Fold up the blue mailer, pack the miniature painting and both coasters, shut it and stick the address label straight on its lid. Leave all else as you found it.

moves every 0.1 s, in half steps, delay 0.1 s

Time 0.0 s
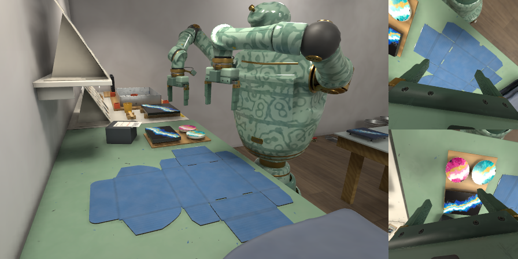C517 R478560544499600500568500426110e497476608 L522545459500600501567500426110e575493411

hold
L502500502
L502500504502498500500
L502500510506496500500e502500498
R502498500 L504500516510492500500e506498496
L506500522516488500500e508498494
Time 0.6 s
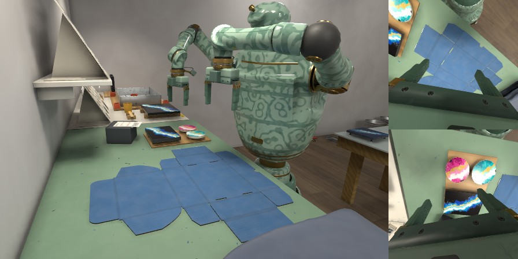C517 R478561544500600500568500426110e497476608 L522546461500600504569503427110e575493411

L508498530520484498500e508504492
L510496536524480496500e508504492
L510494544530476496500e512502490
L511490550534472494500e514504488
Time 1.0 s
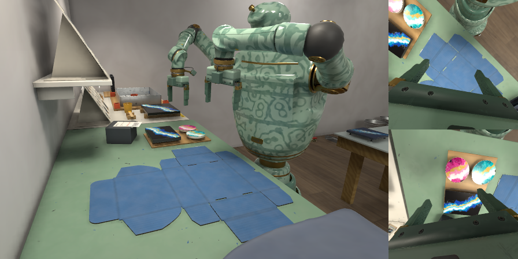C517 R478560544500600500568500426110e497476608 L523545467500598519578512438110e577494409

L511482556540466490500e514504488
L511474562544460486500e516502488
L507466564548454482500e516504488
L505454566554450475500e520502486
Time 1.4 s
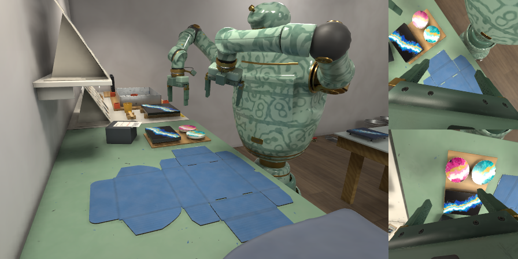C517 R478560544500600500568500426110e497476608 L525541480499588547592519467110e580494407

L499444562558444469500e522506484
L491434556560440461500e522506484
L480424548564436455500e526506482
L470418536569432447500e524508484
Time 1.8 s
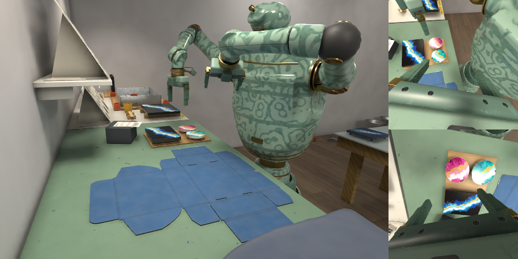C517 R478560544500600500568500426110e497476608 L524529492490563577599499513110e585494404

L460414518571430441500e530510480
L450416499573428433500e528512482
L440424479577428427500e526512484
L434436457581426423500e530510484
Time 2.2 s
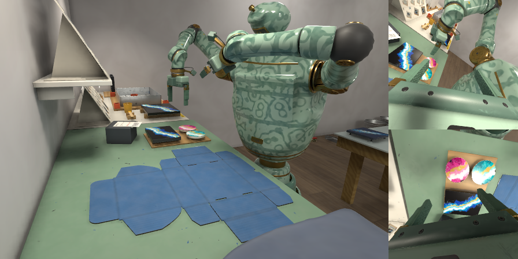C517 R478560544499600500568500426110e497476608 L512509494461523589562435544110e591496401

L429454435583426419500e532506484
L431476417583428419500
L437502401585428417500
L449524391587426417500
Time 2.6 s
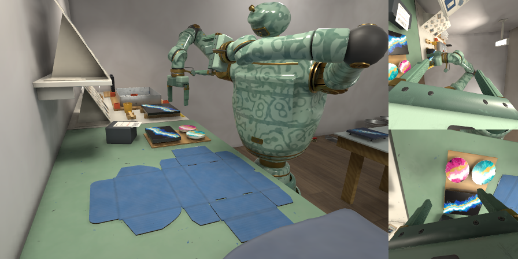C517 R478560544499600500568500426110e497476608 L499503479429507570502401512110e597497398

L467550388585426417500
L485572386581426419500
L505590392577426421500
L527602400573426423500
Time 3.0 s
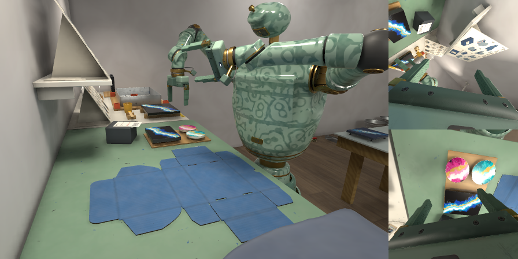C517 R478560544499600500568500426110e497476608 L494516455409524533460429442110e603500395

L549606414565428427500
L567606427557430431500e526504494
L583602439551430433500e524508494
L596596451545432436500e522506496
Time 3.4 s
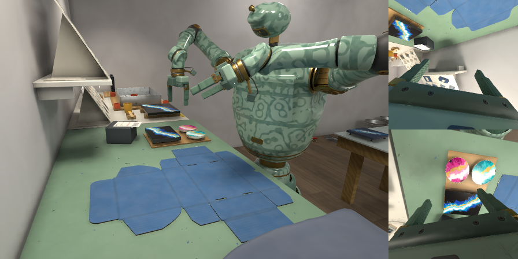C517 R478560544500600500568500426110e497476608 L506538438420560507481486403110e610501394

L602584463537438440500e524502496
L606572475529444442500e520504496
L606560483523448446500e514506498
L600548491519454450500e514502498
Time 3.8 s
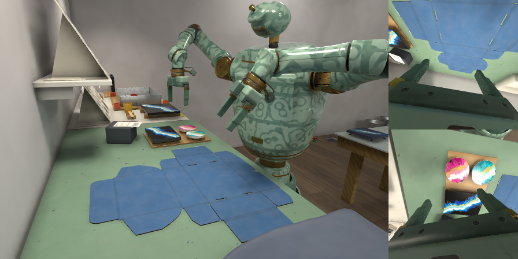C517 R478560544500600500568500426110e497476608 L528555431451587498525512404110e615502393

L596538495516460456500e514500500
L586526497510466460500e514498498
L578520499508470464500e508502500
L566512501506476470500e508502500
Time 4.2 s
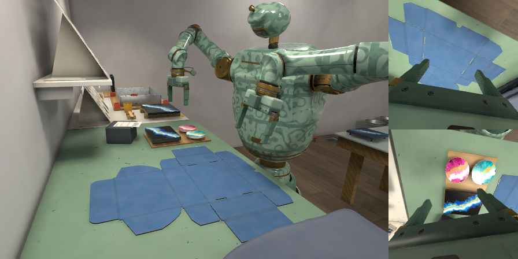C517 R478560544499600500568500426110e497476608 L549563431483599498557508418110e618503393

L556508501504480474500e508504498
L544506500502484480500e504502500
L530504502502490486500e502502500
L518500502502494492500
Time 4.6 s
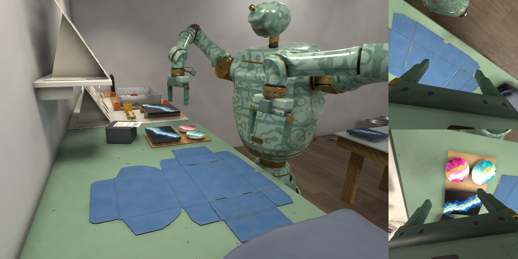C517 R478560544500600500568500426110e497476608 L558564431497600500566502425110e620504393

L510498502500498496500
hold
L500500500
hold
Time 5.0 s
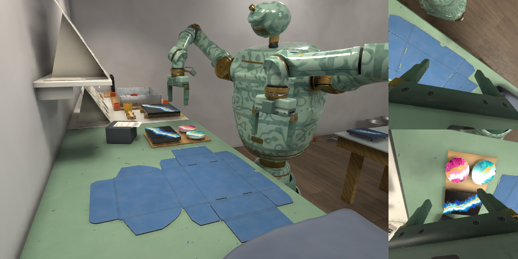C517 R478560544499600500568500426110e497476608 L560564431500600500568500426110e620503393

hold
hold
R504500496496504498500
R508500490492510496500
R512500482488518492500e502510508
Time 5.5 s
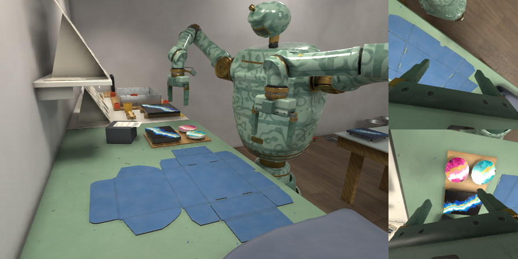C517 R479560543501600497565497424110e497477609 L559565431500600500567500426110e620503393

R518498474484524488500e502512508
R520496464478530484500e500516514
R524492456474536478500e498522516
R525488448470544472500e498528518
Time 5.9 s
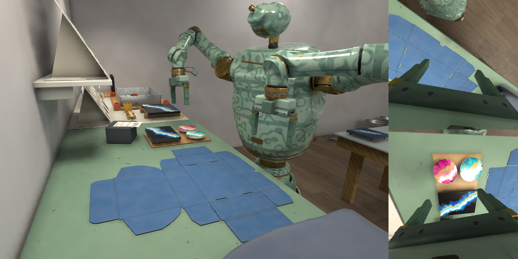C517 R482560537508598483550481415110e497480611 L559564431500600500567500426110e620503393

R525482438466550468500e498534520
R525472430464556460500e496536522
R523460426464562452500e494540520
R517450422463564444500e490548518
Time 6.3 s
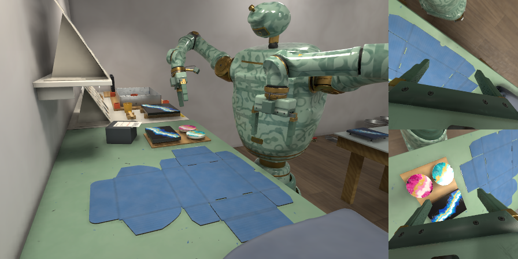C517 R488555523521586454506452412110e496488615 L559564431500600500567500426110e620503393

R509440420461568434500e490550516
R501430420461568424500e488552514
R491420424463568414500e486554512
R479416430465566404500e484554508
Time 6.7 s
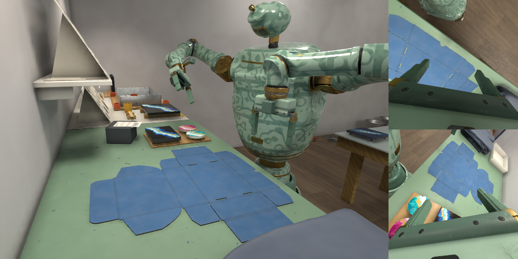C517 R489540505526552419432450446110e493499618 L559565431500600500567500426110e620503393

R467414436467564394500e480556500
R455418444469560386500e476556494
R448428451473556378500e472556486
R440442457475550372500
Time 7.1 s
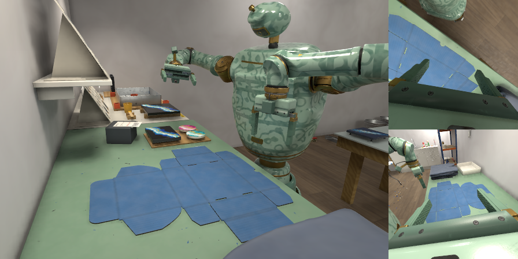C517 R480523492512515402402518491110e488510617 L559564431500600500567500426110e620503393

R438460461477544366500
R440480463483538364500
R446500463487534362500
R456520460493532364500
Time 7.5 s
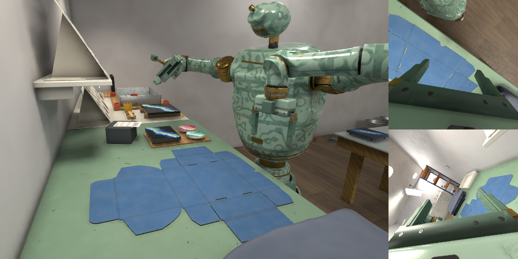C517 R469518485491501400451587505110e481519611 L559564431500600500567500426110e620503393

R470538460497532366500e460526452
R488556464505530370500e464514452
R504566468511530376500e465508448
R522578472517530380500e465504446
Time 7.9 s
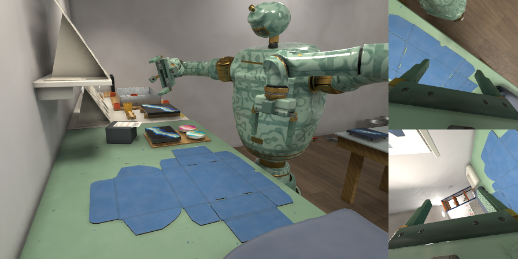C517 R463528477477518404546589505110e473523601 L559564431500600500567500426110e620503393

R536582480523530390500e467498446
R546580490531532402500e469490446
R554574501537534412500e473484444
R560568513541536422500e477480446
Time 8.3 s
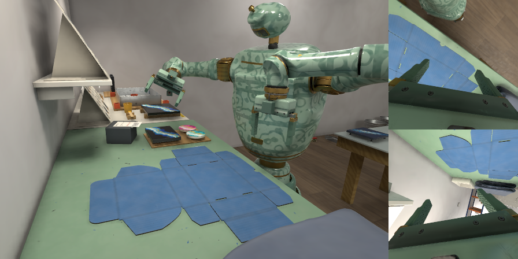C517 R472547474484556419598521496110e467522589 L559564431500600500567500426110e620503393

R560564523545536434500e479476448
R558558533547536444500e483470448
R552548541548536454500e486472456
R546536548548534464500e490470456
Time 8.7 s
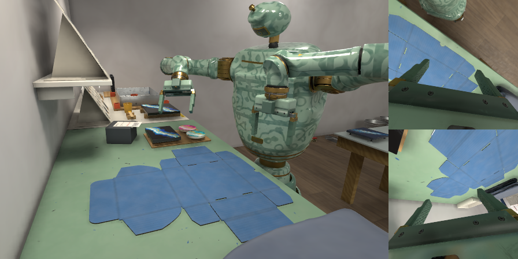C517 R483558479495581442595487473110e463516579 L559565431500600500567500426110e620503393

R540528550546532474500e492468460
R535520552544532480500
R528514550540530486500
R522508546536526492500
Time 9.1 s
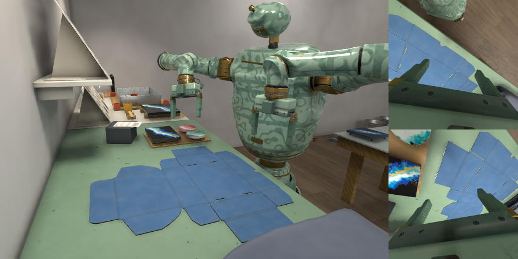C517 R491564490500596471582483445110e462510571 L559565431500600500567500426110e620503393

R518504542532522496500
R512500536526518498500
R508498530522516498500e500488486
R506498524516512500500
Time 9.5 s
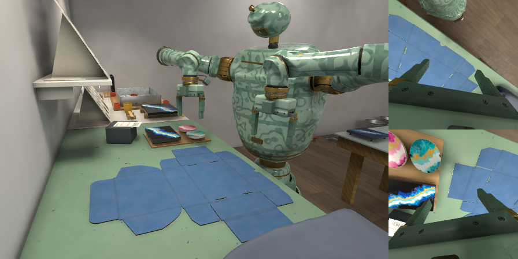C517 R494565498500600492572494431110e462505567 L559565431500600500567500426110e620503393

R506498518512508500500
R504498510508506500500
hold
hold
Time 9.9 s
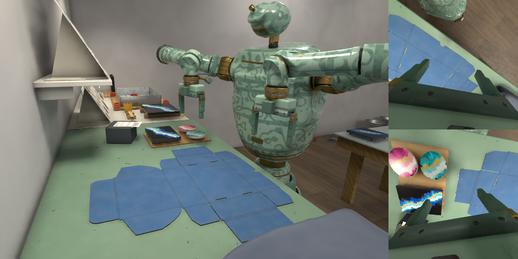C517 R495565501500600500567500426110e463503565 L559565431500600500567500426110e620503393

hold
B501505496
B502515487
B505528476
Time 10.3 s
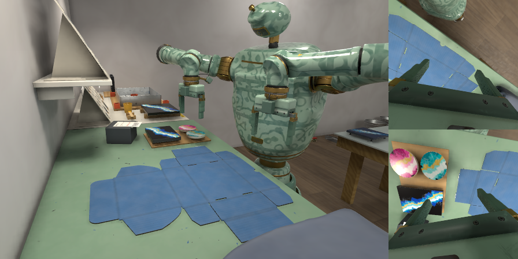C517 R495565501500600500567500426110e465503565 L559564430500600500567500426110e619503390

B507540466
B509550457
B511556451
B512560447
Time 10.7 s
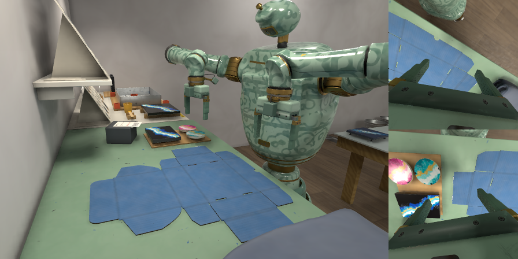C517 R504564495500600500557500418110e480503564 L558564417500600500557500418110e612503371

B512561447
B512560449
B511556452
B509548458
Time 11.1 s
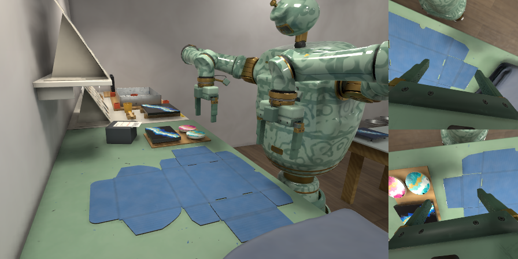C517 R512564488500600500545500411110e500503559 L555564403500600500545500411110e601503348

B507539466
B505527476
B503515487
hold
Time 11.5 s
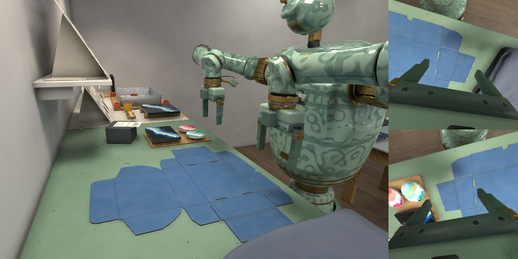C517 R516564483500600500537500407110e509503555 L551565395500600500537500407110e593503337

hold
hold
hold
hold
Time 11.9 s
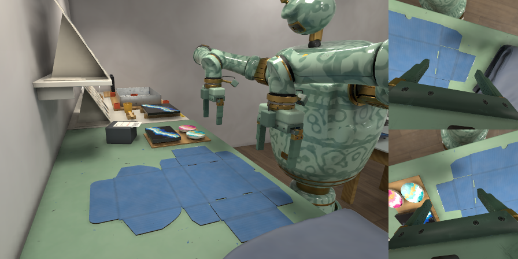C517 R516564483500600500536500407110e509503555 L551564395500600500537500407110e593503337

R516536496498500500460 L514536508502500502460
R532572494494500498460 L526572516506500502460
R540588492494500498467 L532588518508500502461
R538584492494500498500 L532584516508500502500
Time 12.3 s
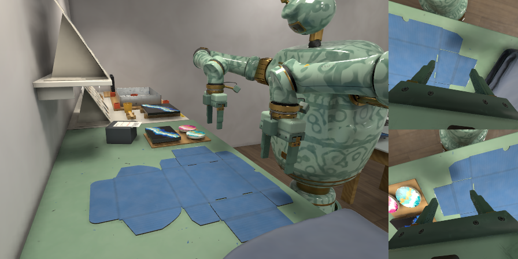C517 R521577482501600497536497407060e507511554 L555577397499600503537503407060e594512336

R536580494494500498500 L528578516506500504500
R528574496494500498500 L522572512504500502500
R516566498 L514564508504500502500
R506554498 L506554504
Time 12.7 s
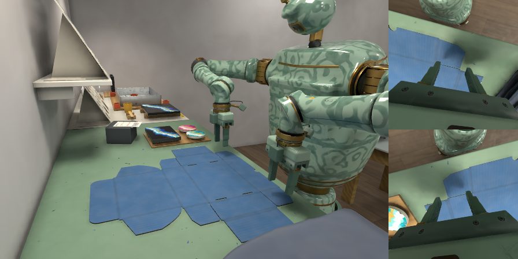C517 R527592481503600494536493407060e505522552 L560592399498600506536506407060e595523335

R502536500 L502536500
R500522500 L500522500
L500510500
R500504500
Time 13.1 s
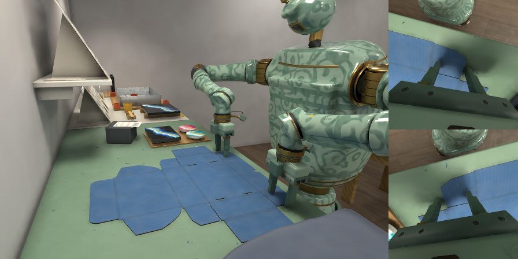C517 R527599481502600494537494407060e505526551 L560598400497600506536507407060e595526335

hold
R500504500
L500504502
R502502494 L498504508
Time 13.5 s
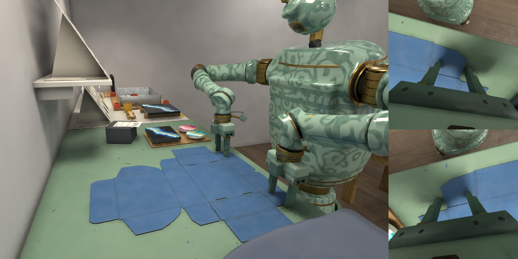C517 R527599481502600494536494407060e505526551 L560598400497600506536506407060e595526335

R504502488 L496502514
R506500482 L494500518
R506498482 L492500518
hold
